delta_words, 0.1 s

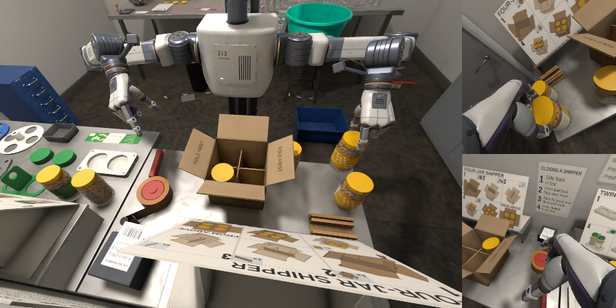R -266 386 468, 49 86 -13, -18 -4 -98, 72, tips 15 -13 123, 16 106 124, 6 44 74, -10 40 67, -21 39 60. L 339 446 419, 1 100 0, 16 0 99, 41, tips 15 -8 124, 15 -85 125, 6 -44 65, -10 -42 58, -22 -41 53. Base. Camera 635, -4 76 64, 100 5 0

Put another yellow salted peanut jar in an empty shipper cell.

R right 0 open 1t500501500i500500501m500500500r500500500l500500500 L left 1 up 60 tipaway 0 close 15t501478498i502522498m500499498r500500500l500500500
